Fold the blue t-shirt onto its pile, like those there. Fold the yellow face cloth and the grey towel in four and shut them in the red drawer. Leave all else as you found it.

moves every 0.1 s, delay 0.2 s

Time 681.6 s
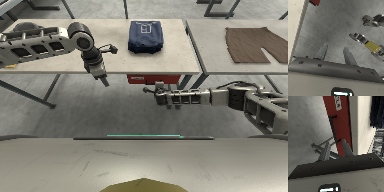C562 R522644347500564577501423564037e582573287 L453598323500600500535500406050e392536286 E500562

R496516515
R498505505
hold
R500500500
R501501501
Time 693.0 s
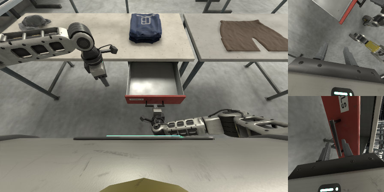C562 R520655309500561579500421561036e583587268 L453599323500600500535500406050e392536286 E500562

R504484500490503502500
R507480502488503502500e516486510
R511476502487503503500e520482511
R515473504487503503500e523480510
R516471505487503502500e522479509
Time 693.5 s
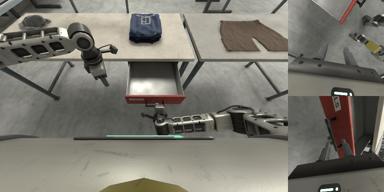C562 R523645308501574568505432573036e590581271 L453599323500600500535500406050e392536286 E500562

R516469505487503502500e521477508
R516469505487503503500e520476508
R515471506488503503500
R514473506488503502500
R512476506487504501500
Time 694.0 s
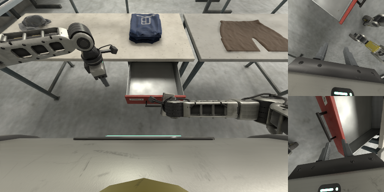C562 R531629311500587549512452587036e602569276 L453599323500600500535500406050e392536286 E500562

R511478506487505501500
R511478507488506501500
R511479508489506501500
R510480509488506501500
R509480510488506501500
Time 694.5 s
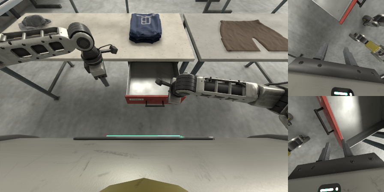C562 R537617315501596528521472594036e606560279 L453598323500600500535500406050e392536286 E500562

R509480511488506502500
R509481511488505502500
R509481512488505501500
R507483511489505501500
R504489507
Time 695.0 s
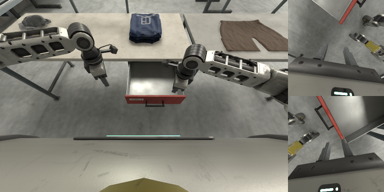C562 R542606320500600506532494595036e606554284 L453598323500600500535500406050e392536286 E500562

R501496502498501500500
R500500500
hold
hold
B500500504
B500500511
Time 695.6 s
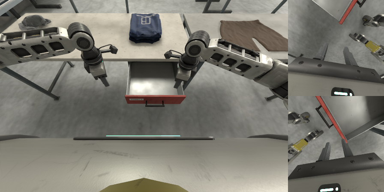C562 R543603322500600500534500594036e605553285 L453598323500600500535500406050e392536286 E500562

B500500520
B500500527
R499500500 L499500500 B500500535
B500500542
B500500550
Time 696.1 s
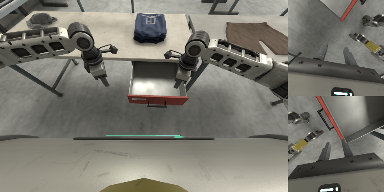C562 R543603322500600500534500594036e605553285 L453598323500600500535500406050e392536286 E500562

B500500556
B500500562
L500500499 B500500567
L499500499 B500500572
R499500500 B500500575
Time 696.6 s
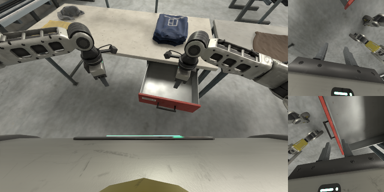C562 R543603322500600500534500594036e603553288 L453598323500600500535500406050e390536283 E500562

B500500579
B500500582
B500500584
B500500584
B500500584
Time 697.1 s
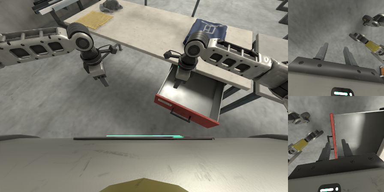C562 R543603322500600500534500594036e603553289 L453598323500600500535500406050e389536282 E500562

B500500584
B500500583
B500500581
B500500578
B500500574
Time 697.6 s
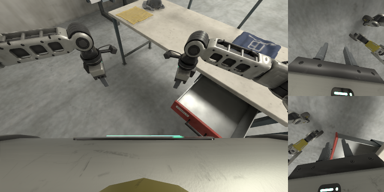C562 R543603322500600500534500594036e605553285 L453598323500600500535500406050e391536286 E500562

B500500569
B500500564
B500500559
B500500553
R501500500 L501500500 B500500546
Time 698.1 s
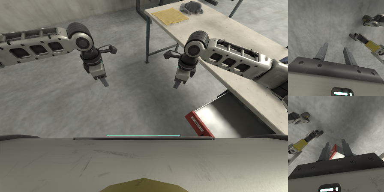C562 R543603322500600500534500594036e603553288 L453598323500600500535500406050e390536283 E500562

B500500539
B500500532
B500500524
B500500515
R501500500 L501500501 B500500507
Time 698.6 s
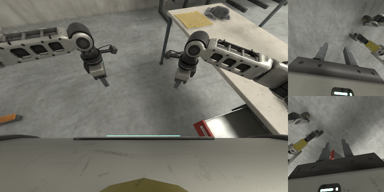C562 R543603322500600500534500594036e605553286 L453598323500600500535500406050e391536285 E500562

B501500502
B504500500
B509500500
B514500500
B518500500
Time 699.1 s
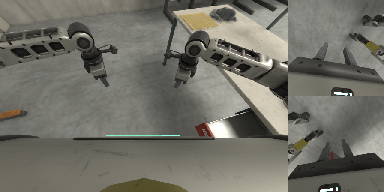C562 R543603322500600500534500594036e605553286 L453598323500600500535500406050e392536287 E500562

B522500500
B526500500
R500500500 B530500500
B534500500
B538500501
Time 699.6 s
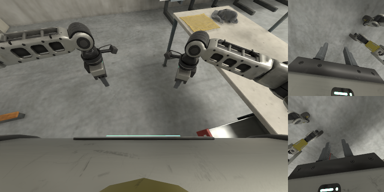C562 R543603322500600500534500594036e605553287 L453598323500600500535500406050e392536288 E500562

B542500501
B545500500
B548500500
B552500500
B555500500
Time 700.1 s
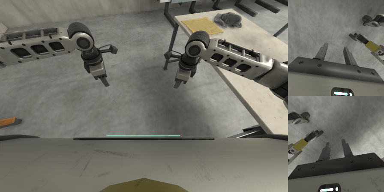C562 R543603322500600500534500594036e605553285 L453598323500600500535500406050e392536286 E500562

B558500500
B561500501
B563500501
B565500500
B568500500
